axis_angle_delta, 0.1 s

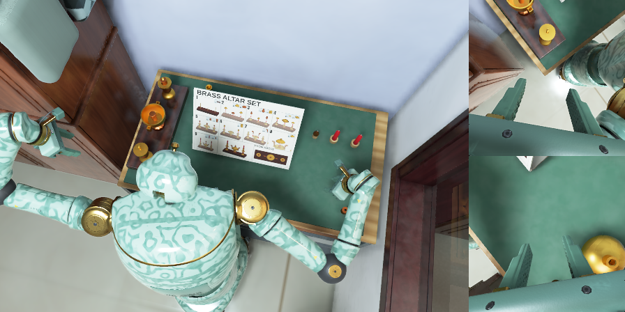R 231 -553 133, 26 27 -93, 72 -69 0, 44. L 342 311 410, 13 -29 -95, -92 -39 -1, 58. Base. Camera -115 -197 1444, 35 0 -94, -6 -100 -2

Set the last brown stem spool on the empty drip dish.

right position: -3.5 -3.2 -2.6; rotation: -0.53 0.54 0.65 1.5
left position: 0.0 0.0 0.0
base: 0.0 0.0 0.0
